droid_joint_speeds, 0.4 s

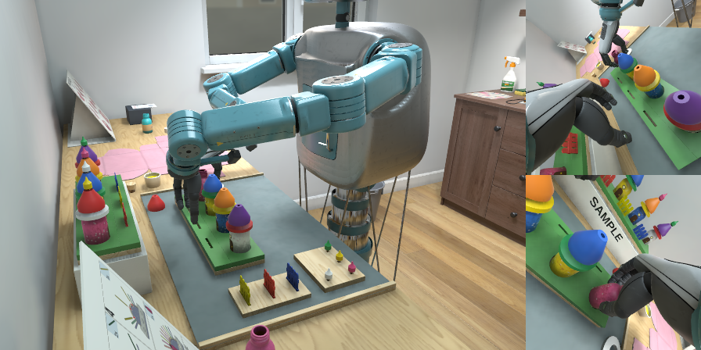R joints 76 9 -90 97 29 -98 83, 492 -4 75, 2 -19 -98, 100 -1 2, 36, tips 13 20 124, 21 70 125, 4 72 125. L joints 91 35 -92 52 126 -73 -81, 587 228 125, 0 0 -100, 0 100 0, 60, tips 16 -9 125, 21 -84 126, 4 -84 126. Torso joints 295. Base. Camera 753 1012 520, -37 -85 -37, -92 40 -1

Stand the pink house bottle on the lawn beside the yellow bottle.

[-0.02, 0.00, -0.01, -0.02, -0.02, 0.02, 0.01, 0.78, 0.000, 0.000, 0.000, 0.000, 0.000, 0.000, 0.000, 0.000, 0.000, 0.00, 0.00, 0.00, -0.01, 0.00, 0.00, -0.01, 0.37, 0.000, 0.000, 0.000, 0.000, 0.000, 0.000, 0.000, 0.000, 0.000, 0.000, 0.000, 0.000, 0.000]
